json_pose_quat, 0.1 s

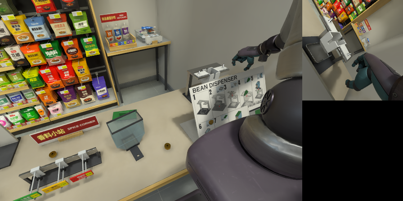R 493 -417 1037, 25 -24 -94, 92 35 16, 31, tips 15 15 124, 15 78 125, 7 44 74, -10 40 66, -21 39 59. Base. Camera -7 296 1419, 73 -26 -63, -38 -92 -6
{"arm": {"position": [0.493, -0.417, 1.037], "rotation": [0.175, 0.568, 0.804, -0.025], "gripper": 0.031, "thumb": [0.015, 0.015, 0.124], "index": [0.015, 0.078, 0.125], "middle": [0.007, 0.044, 0.074], "ring": [-0.010, 0.040, 0.066], "little": [-0.021, 0.039, 0.059]}, "base": [0.000, 0.000, 0.000]}

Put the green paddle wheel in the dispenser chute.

{"arm": {"position": [0.506, -0.443, 1.027], "rotation": [0.176, 0.411, 0.892, -0.060], "thumb": [0.015, 0.016, 0.124], "index": [0.015, 0.079, 0.125], "ring": [-0.010, 0.041, 0.066]}}
